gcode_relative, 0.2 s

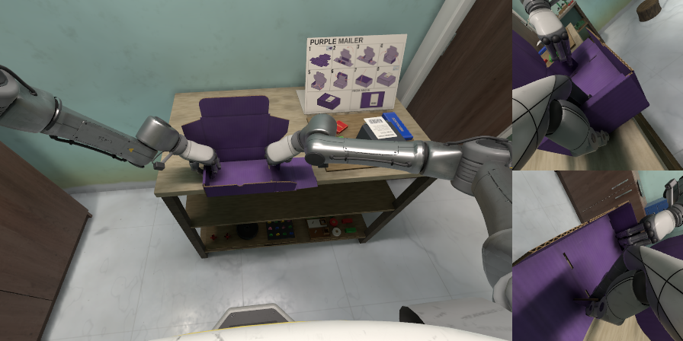R 631 -122 856, 45 0 -89, -15 99 -8, 0, tips 16 38 135, 19 54 135, 7 49 67, -11 47 60. L 612 119 841, 6 0 -100, 0 100 0, 4, tips 17 -40 134, 25 -61 135, 7 -61 135, -11 -61 131. Base. Head -5 52. Camera 131 -7 1476, 60 -6 -80, -9 -100 0

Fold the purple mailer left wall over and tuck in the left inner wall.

T1 G91 G1 X-0.4 Y0.5 Z-0.4
T1 M100 (thumb) -0.8 -3.4 -0.3
T1 M100 (index) -0.8 5.1 0.6
T2 G91 G1 X0.0 Y0.0 Z0.0 A0.0 B0.0 C0.0 S0.0
T2 M100 (thumb) -0.8 -0.3 0.9
